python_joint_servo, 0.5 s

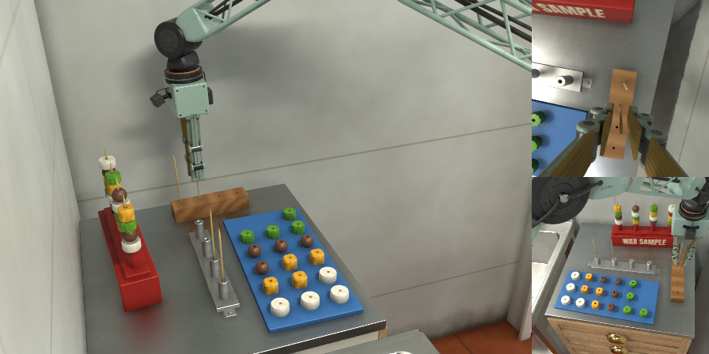R joints -46 61 60 0 61 -47, 727 727 1025, -2 -2 -100, 100 5 -2, 24. Torso joints 255. Camera -581 931 1689, 85 -25 -47, -30 -95 -3
arm.servo_j([-0.806, 1.059, 1.042, 0.003, 1.072, -0.817])
arm.gripper.move(0.024)
torso.move(0.255)

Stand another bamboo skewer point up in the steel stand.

arm.servo_j([-0.806, 1.058, 1.044, 0.003, 1.068, -0.816])
arm.gripper.move(0.000)
